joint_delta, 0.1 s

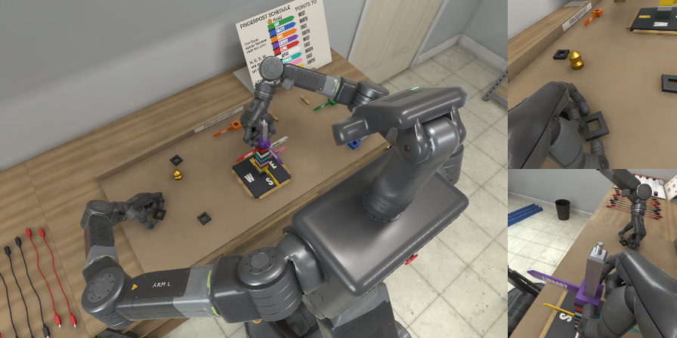R joints 65 26 -60 81 109 -90 -29, 402 -46 194, -49 0 -87, -1 100 0, 16, tips 17 25 107, 17 67 108, 6 44 63, -10 42 56, -22 42 51. L joints 56 54 -77 61 129 -61 -55, 460 322 12, -33 -30 -90, -67 74 0, 26, tips 17 -18 106, 16 -75 108, 6 -43 74, -10 -41 66, -21 -39 60. Torso joints 340. Base. Camera -76 328 1004, 43 -31 -85, -57 -82 1

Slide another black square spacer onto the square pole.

R500500500500499500500484t501511495i502489495m500500500r500501500l500500500 L500499500497500499499499t499499500i500502500m500500500r500500500l500500500 B500500500
